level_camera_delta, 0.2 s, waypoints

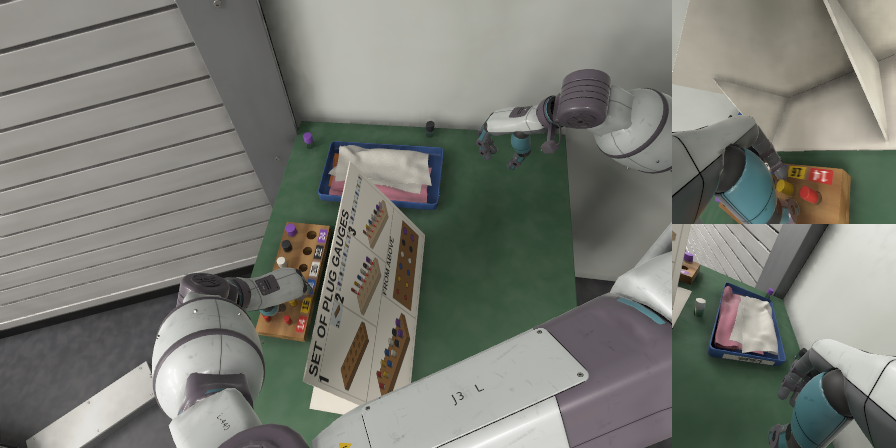R 268 857 689, 1 100 1, -74 0 67, 36, tips 21 29 154, 30 86 154, 6 86 154. L -223 895 376, -4 98 20, -86 7 -50, 15, tips 22 -32 153, 23 -81 155, 8 -54 91. Base. Camera 945, -12 84 53, 99 14 0

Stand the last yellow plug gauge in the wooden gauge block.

R500500500t500500499i500500500m500500500 L500487500500500500499t500499500i500500500m500500502 B500500500
